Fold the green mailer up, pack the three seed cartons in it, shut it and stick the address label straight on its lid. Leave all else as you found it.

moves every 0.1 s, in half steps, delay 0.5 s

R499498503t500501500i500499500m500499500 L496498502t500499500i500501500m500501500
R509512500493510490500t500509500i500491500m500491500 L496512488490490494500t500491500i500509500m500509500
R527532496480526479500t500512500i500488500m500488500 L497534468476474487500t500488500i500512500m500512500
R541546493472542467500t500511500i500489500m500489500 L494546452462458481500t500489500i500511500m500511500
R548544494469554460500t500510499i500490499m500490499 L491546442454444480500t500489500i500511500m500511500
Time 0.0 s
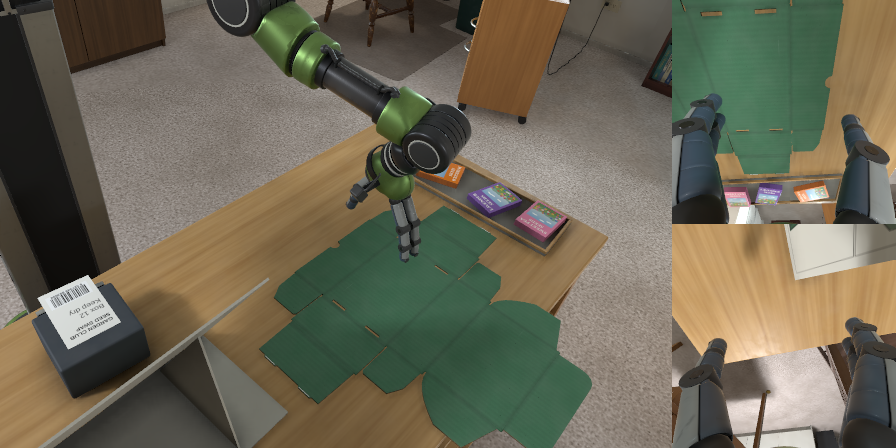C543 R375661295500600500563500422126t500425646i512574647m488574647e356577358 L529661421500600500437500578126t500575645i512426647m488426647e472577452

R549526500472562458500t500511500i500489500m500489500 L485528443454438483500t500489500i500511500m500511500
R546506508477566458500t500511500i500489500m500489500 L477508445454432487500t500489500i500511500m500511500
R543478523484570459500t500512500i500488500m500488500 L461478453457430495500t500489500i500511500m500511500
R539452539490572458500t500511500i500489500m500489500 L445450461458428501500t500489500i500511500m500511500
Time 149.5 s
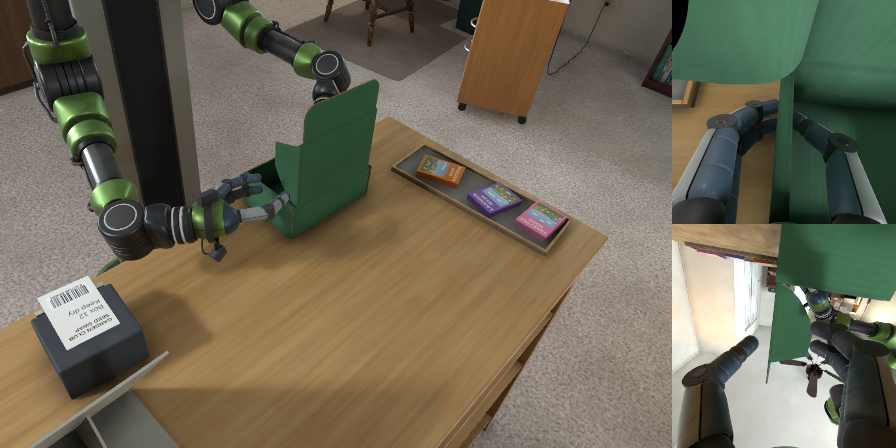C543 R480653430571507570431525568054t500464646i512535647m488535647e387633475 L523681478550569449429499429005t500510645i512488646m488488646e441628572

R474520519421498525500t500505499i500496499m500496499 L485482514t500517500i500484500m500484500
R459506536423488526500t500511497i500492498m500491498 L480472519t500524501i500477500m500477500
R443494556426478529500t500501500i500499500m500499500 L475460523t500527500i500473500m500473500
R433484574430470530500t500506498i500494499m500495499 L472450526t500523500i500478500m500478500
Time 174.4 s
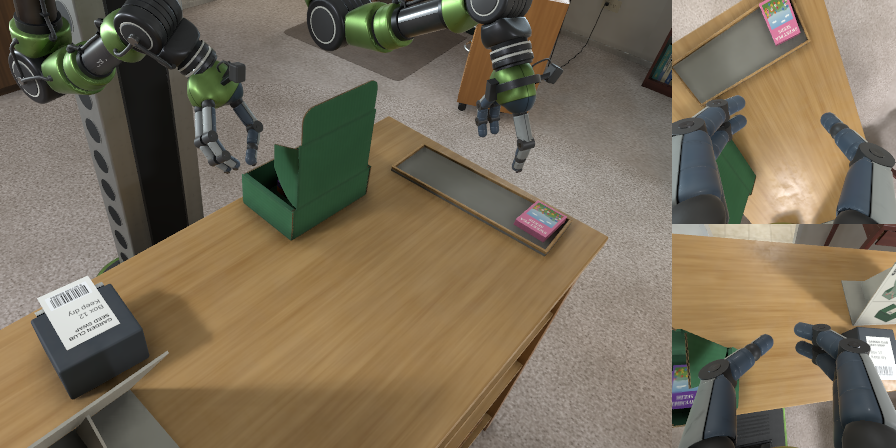C543 R470630422537573442431480430023t500479645i512519646m488520646e376632482 L581627440518598506530501405083t500551646i512450647m488450646e508608508

L602514558500464497500
L560508537500478497500
hold
hold
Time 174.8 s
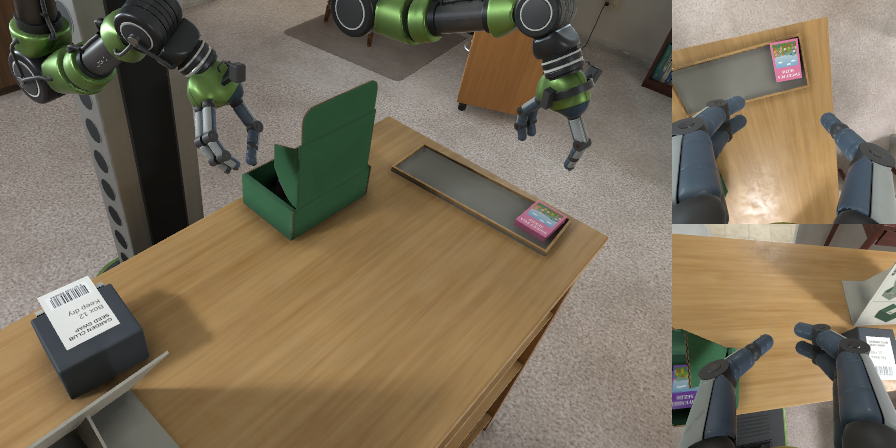C543 R470630422537573442431480430023t500479645i512519646m488520646e376632482 L605631448516598511553500415083t500551646i512450647m488450646e519600509

hold
hold
hold
hold
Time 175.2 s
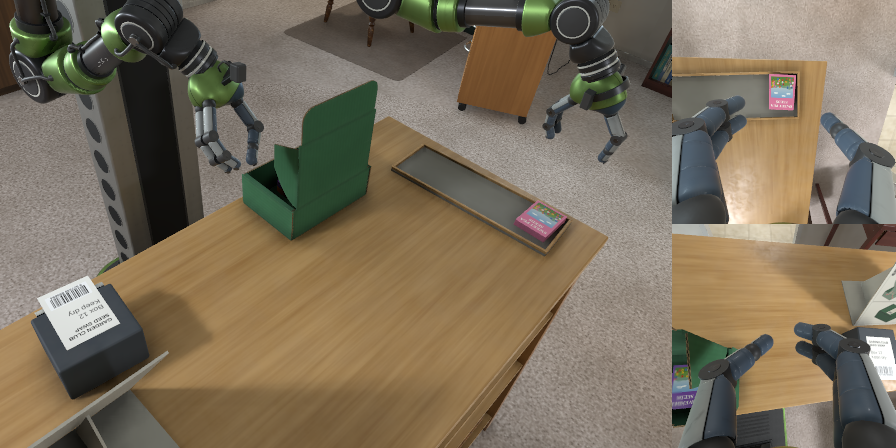C543 R470630422537573442431480430023t500479645i512519646m488520646e375632482 L621634456515598514569500427083t500551646i512450647m488450646e529589509

L496498501
hold
hold
hold
hold
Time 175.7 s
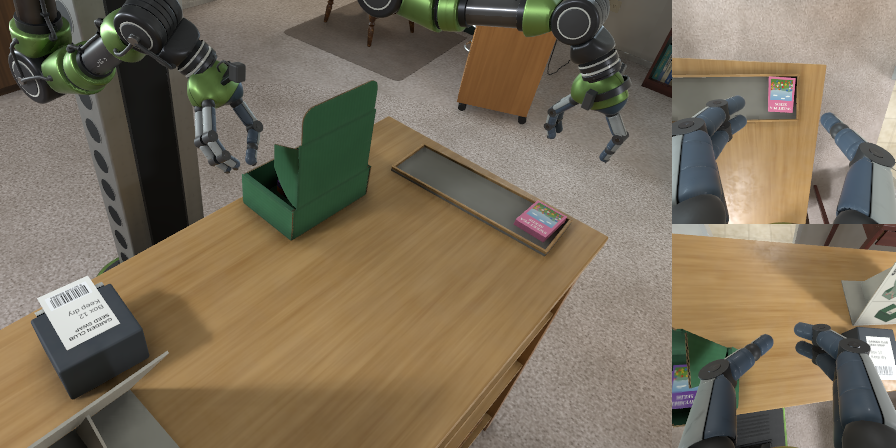C543 R470630422537573442431480430023t500479645i512519646m488520646e375632482 L621634456515598514569500428083t500551646i512450647m488450646e529589509

R499502501 L497502503
R499512501e503512497 L497510503e501508499
R499528501e503528497 L497526503e501524499
R499546501e501544499 L497544503e501540499
R497562500e499554501 L499562501e501550499
R497568500e497558503 L499568501e501554499
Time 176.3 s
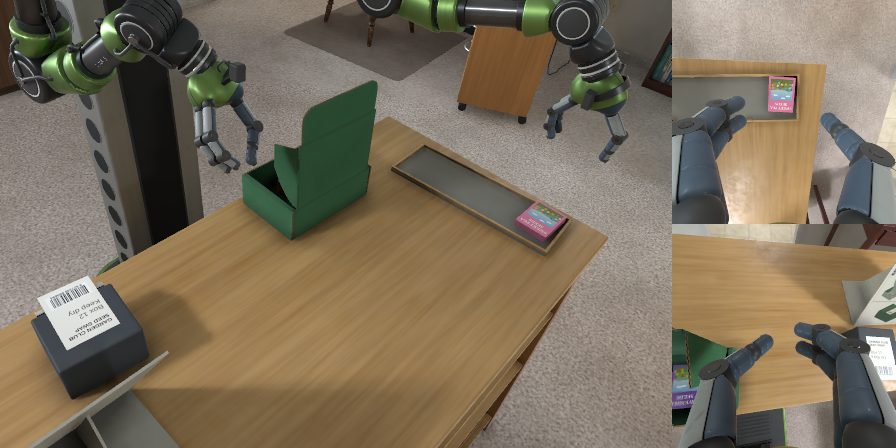C543 R470630422537573442431480430023t500479645i512519646m488520646e375632482 L621634456515598514569500427083t500551646i512450647m488450646e529590509

R497566500e499560501 L497566500e501556499
R499562501e501560499 L497560500e501556499
R497558503e503560497 L496556501e501556499
R497558503e503560497 L499558501e501556499
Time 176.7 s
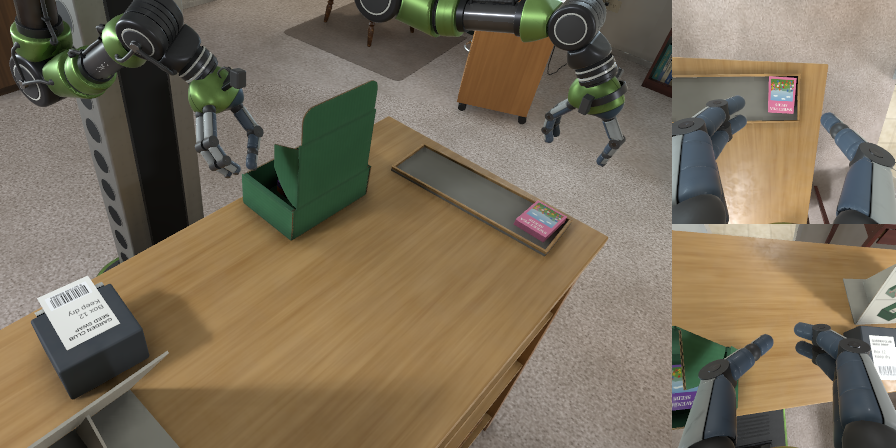C543 R470635422537573442431480430023t500479645i512519646m488520646e375636482 L620638456515598514569500427083t500551646i512450647m488450646e529595510

R499556501e506560497 L499556501e503556497
R499558501e504560499 L499558501e503556497
R499558501e506560497 L499556501e503554497
R497556500e506560497 L496554501e501556499
